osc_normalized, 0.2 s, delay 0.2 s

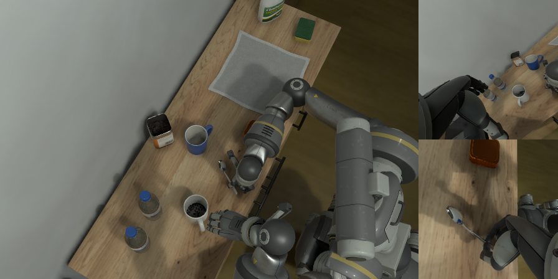R 583 47 21, 41 50 -76, -44 -62 -64, 0, tips 15 32 90, 17 42 91, 6 38 53, -9 36 47, -18 35 43. L 502 240 390, 0 0 -100, -100 0 0, 81, tips 13 10 103, 18 -89 104, 3 -90 105, -11 -90 102, -24 -88 86. Camera 453 461 1470, 18 -34 -92, -88 -47 0

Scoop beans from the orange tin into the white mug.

[-0.002, -0.001, -0.001, 0.000, 0.000, 0.000, 1.00, 0.000, 0.000, 0.000, 0.000, 0.000, 0.000, 0.000, 0.000, 0.000, 0.000, 0.000, 0.000, 0.000, 0.000, 0.000, 0.000, 0.000, 0.000, 0.000, 0.000, 0.000, -1.00, 0.000, 0.000, 0.000, 0.000, 0.000, 0.000, 0.000, 0.000, 0.000, 0.000, 0.000, 0.000, 0.000, 0.000, 0.000]
